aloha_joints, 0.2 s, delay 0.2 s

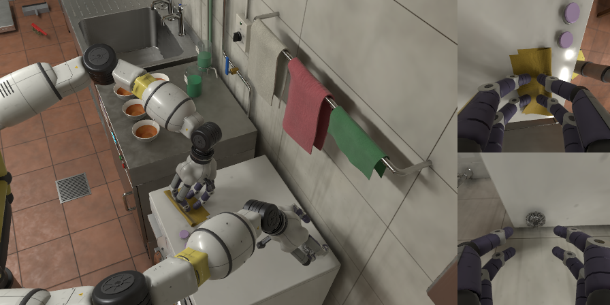R joints 105 14 -124 57 94 -40 -50, 1120 -181 970, 63 10 -77, -16 99 0, 98, tips 29 -62 235, 29 62 235, -29 61 235, -29 -62 235. L joints 102 18 -115 74 -59 80 -116, 747 134 879, -23 -7 -97, -93 -29 24, 13, tips 29 19 234, 29 -19 235, -29 -19 235, -29 19 235. Torso joints 615. Camera 607 -862 2262, 19 65 -74, 97 -24 4
[1.787, 0.322, -2.001, 1.283, -1.030, 1.395, -2.020, 0.06, 0.029, 0.019, 0.234, 0.029, -0.019, 0.235, -0.029, -0.019, 0.235, -0.029, 0.019, 0.235, 1.826, 0.240, -2.161, 0.989, 1.644, -0.697, -0.873, 0.48, 0.029, -0.062, 0.235, 0.029, 0.062, 0.235, -0.029, 0.061, 0.235, -0.029, -0.062, 0.235, 0.615]

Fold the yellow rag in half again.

[1.806, 0.336, -2.013, 1.351, -1.070, 1.346, -1.972, 0.33, 0.029, 0.041, 0.234, 0.029, -0.053, 0.234, -0.029, -0.055, 0.234, -0.029, 0.041, 0.235, 1.824, 0.239, -2.160, 0.984, 1.646, -0.698, -0.877, 0.48, 0.029, -0.062, 0.235, 0.029, 0.062, 0.235, -0.029, 0.062, 0.235, -0.029, -0.062, 0.235, 0.615]
